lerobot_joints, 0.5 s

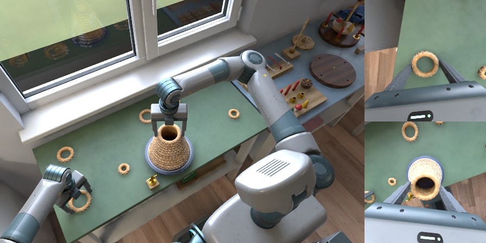R joints 96 17 -83 108 -82 96 -58, 511 1 202, -1 0 -100, -50 -86 0, 97. L joints 89 69 -104 112 -96 76 -111, 517 427 18, 0 0 -100, 43 -90 0, 97. Torso joints 608. Base. Camera 31 286 1131, 45 -32 -83, -53 -85 4
{"right_j1.pos": 96.0, "right_j2.pos": 17.2, "right_j3.pos": -83.3, "right_j4.pos": 108.2, "right_j5.pos": -81.6, "right_j6.pos": 96.2, "right_j7.pos": -58.0, "right_grip.pos": 76, "left_j1.pos": 89.1, "left_j2.pos": 68.9, "left_j3.pos": -104.1, "left_j4.pos": 111.8, "left_j5.pos": -96.2, "left_j6.pos": 75.9, "left_j7.pos": -110.9, "left_grip.pos": 75, "t1.pos": 608.0, "forward.pos": 0.0, "left.pos": 0.0, "turn_left.pos": 0.0}

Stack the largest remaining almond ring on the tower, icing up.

{"right_j1.pos": 96.0, "right_j2.pos": 17.1, "right_j3.pos": -83.3, "right_j4.pos": 108.1, "right_j5.pos": -81.6, "right_j6.pos": 96.3, "right_j7.pos": -58.1, "right_grip.pos": 87, "left_j1.pos": 88.9, "left_j2.pos": 68.7, "left_j3.pos": -104.2, "left_j4.pos": 111.4, "left_j5.pos": -96.1, "left_j6.pos": 75.8, "left_j7.pos": -111.1, "left_grip.pos": 73, "t1.pos": 608.0, "forward.pos": 0.0, "left.pos": -0.1, "turn_left.pos": 0.0}
